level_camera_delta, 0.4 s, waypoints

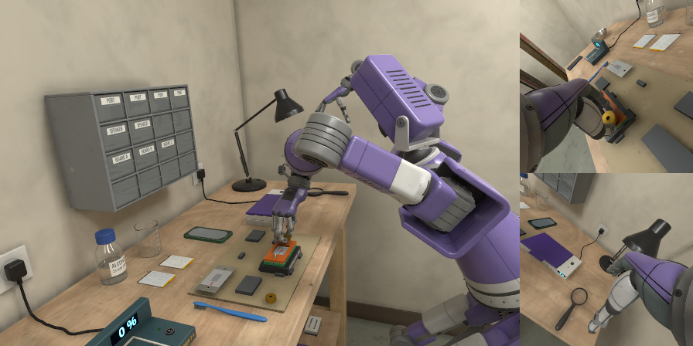R 280 184 1387, 0 100 0, -96 0 29, 96, tips 15 -12 123, 21 106 124, 4 106 125, -13 107 122. L 39 428 881, 0 100 0, 58 0 81, 22, tips 17 -27 124, 24 -65 126, 6 -64 125, -10 -43 56. Base. Camera 497, -2 26 96, 100 8 0

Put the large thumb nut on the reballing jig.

R500500500500500500500 L499501500501604499485t500489497i499507498m500504498r500500500 B500500500
